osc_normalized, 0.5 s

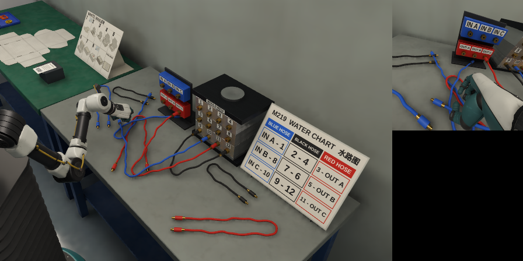R 540 -385 915, 33 17 -93, 47 -88 0, 9, tips 18 29 106, 18 64 107, 7 43 74, -10 40 66, -22 39 59. Base. Camera -837 -871 2010, 77 7 -64, 10 -99 1

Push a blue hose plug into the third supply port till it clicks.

[0.012, 0.033, -0.042, 0.000, 0.000, 0.000, 0.80, 0.000, 0.000, 0.000, 0.000, 0.000, 0.000, 0.000, 0.000, 0.000, 0.000, 0.000, 0.000, 0.000, 0.000, 0.000, 0.000, 0.000, 0.000]
